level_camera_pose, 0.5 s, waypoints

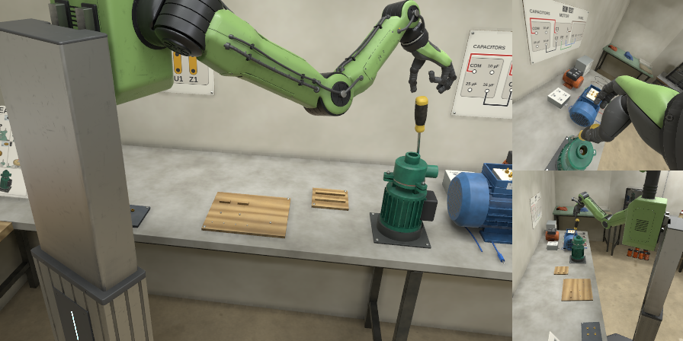R 458 340 1155, 5 98 18, 100 -5 -3, 54, tips 15 13 124, 24 81 125, 7 81 125, -10 40 66. Base. Camera 767, 1 46 89, 100 -2 0
R615585539505598518600495497054t500500500i500500500m500500500r500500500 B500500500

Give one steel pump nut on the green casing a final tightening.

R608585534510599502598490518053t500501500
